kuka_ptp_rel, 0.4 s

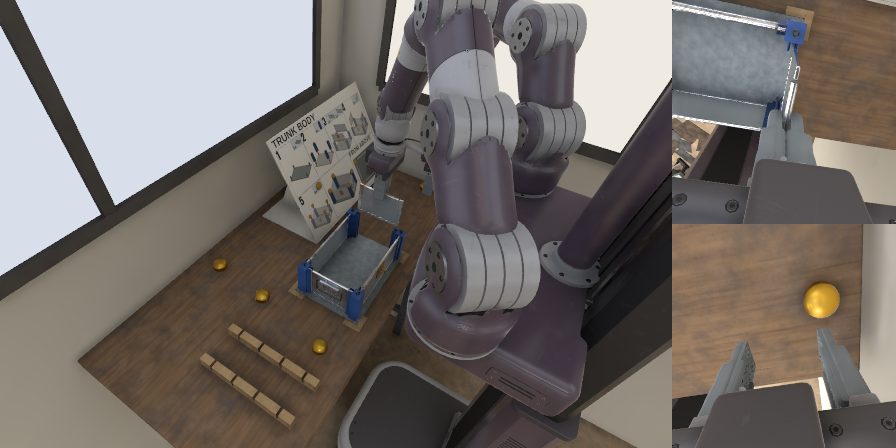R joints 46 34 47 95 0 4 -46, 274 -407 53, 0 0 -100, 1 -100 0, 58. L joints -51 50 -12 112 0 30 52, 324 -131 187, 0 0 -100, 1 -100 0, 5. Torso joints 838. Base. Camera 66 523 756, 35 -62 -70, -84 -54 5

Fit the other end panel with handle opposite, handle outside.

L: PTP_REL {A1 -0.31, A2 1.19, A3 0.59, A4 -0.47, A5 -0.55, A6 -0.94, A7 0.82}
L: GRIP(0.0)
